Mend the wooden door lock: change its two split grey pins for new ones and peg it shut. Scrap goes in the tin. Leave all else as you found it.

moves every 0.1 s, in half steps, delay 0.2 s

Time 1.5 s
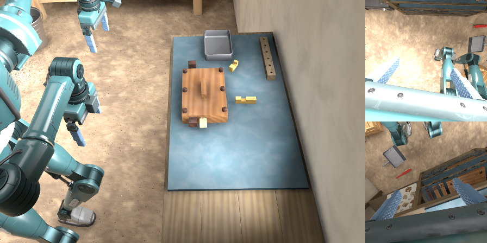C551 R424694404500600500522500598110e408650331 L420689495500600500478500402110e363641544

hold
B500501500
B501503499
B503507498
B505511498
B506514497
B507517496
B508520496
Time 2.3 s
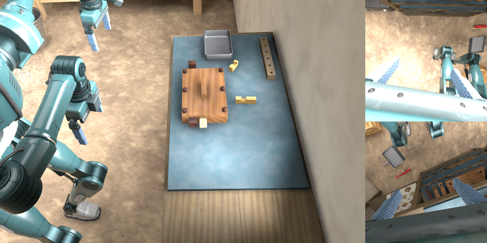C551 R426694407500600500522500598110e410650335 L423689498500600500478500402110e366641547

B509524495
B511526494
B512528494
B513531494
B513533493
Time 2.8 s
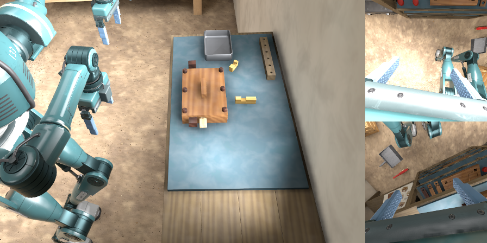C551 R434694417500600500524500597110e417650345 L433689508500600500476500403110e377641558

B514534492
B515536492
B516537492
B516538492
B516539491
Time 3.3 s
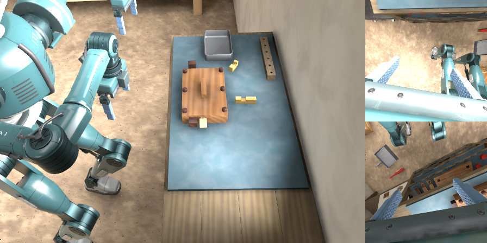C551 R445694429500600500527500596110e427650359 L445689521500600500473500404110e393641574

B516539491
B516538492
B515538492
B515537492
B515537492
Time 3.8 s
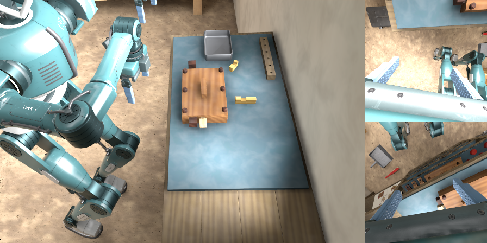C551 R458694444500600500530500596110e438650375 L462689536500600500470500404110e411641591

B515535492
B514533492
B513531493
B512529494
B511527494
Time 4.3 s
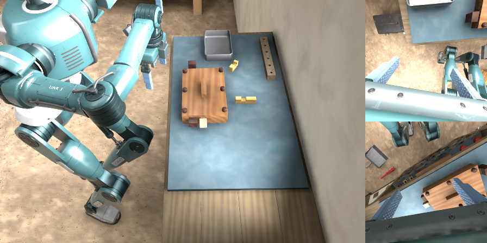C551 R471694458500600500533500595110e448650389 L478689549500600500467500405110e428641605

B510524495
B509522495
B507519496
B506515497
B505511498
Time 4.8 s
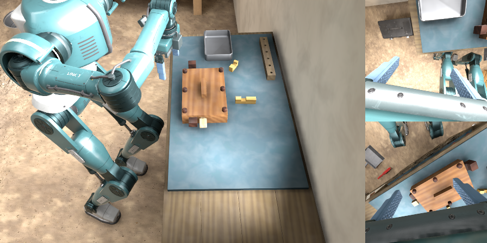C551 R481694468500600500535500594110e456650398 L489689559500600500465500406110e439641615

B503508498
B502505499
hold
hold
hold
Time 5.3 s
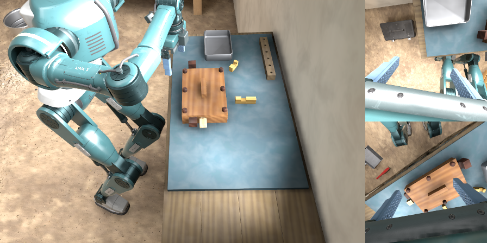C551 R484694470500600500535500594110e458650401 L493689561500600500465500406110e443641618

hold
hold
R506502498504510507460 L504504480499498499460
R509504495506520516460 L509508462499494496460
R512506492507522517460 L510508457499494496460
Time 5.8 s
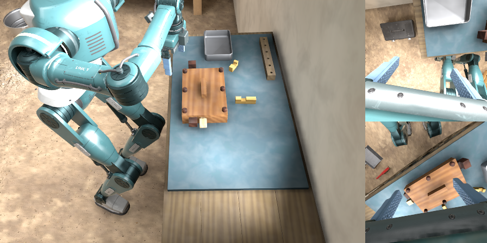C551 R484695470497600502540500592104e458650401 L493689558501600500466500406106e445641617

R510506496508520515460 L508508461500496497460
R509504498509520513460 L505508466499496499460e574592488
R510504496509518513460 L505510469497494497460e585634473
R509504495509518513460 L506508465499496496460e582620463
R512506495510522515460 L508508455499496496467e569568458
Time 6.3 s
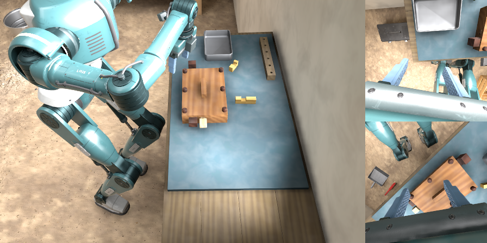C551 R487696469485598510555500584064e458654399 L495692549504600499471500404065e464663614

R519508494520534522460 L509516428499490493500e576538447
R527512492529548530461 L507524403499486490500e591526425
R535512491535554531500 L506526388498484489500e592512414
R537512491538556528500 L500528385497484487500e584498410
R540512494542558524500 L492532385497482487500e577482406
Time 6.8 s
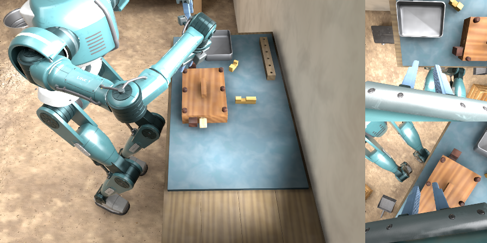C551 R494698467472586543584500555014e455663394 L497697525513599498482501402032e486675596

R543514494546558518500 L489534387497482487500e567466404
R543516491546554513500 L484538394498484489500e557464404
R542518490543550510500 L480540408496484490500e543462406
R533520492534540505500 L483538435496488493500e526470429
R522520494521528500500 L488532462497494497500e512480460
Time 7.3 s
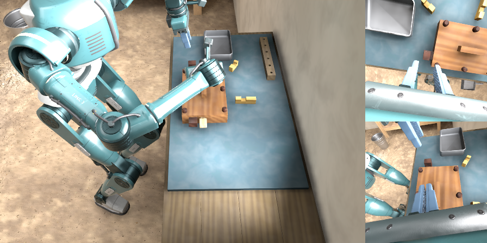C551 R505703464493556582600501508003e445680384 L493707498525597500497501400032e504667570

R511512498510514499500 L492520485e504494483
R504504499504504499500 Le500498500
L500500500500500500500
R499500501
hold
